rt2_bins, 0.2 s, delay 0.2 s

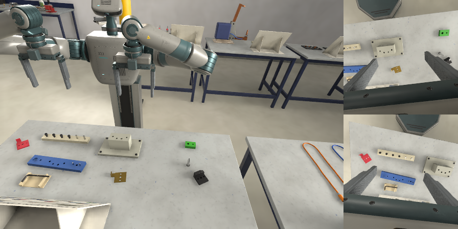R 499 -160 330, 0 0 -100, 0 100 0, 128. L 512 201 321, 0 0 -100, 0 100 0, 128. Base. Camera 1204 336 724, -81 3 -59, -1 100 6

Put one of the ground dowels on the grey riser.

0 128 131 128 127 128 128 0 128 130 127 127 128 128 0 131 168 126
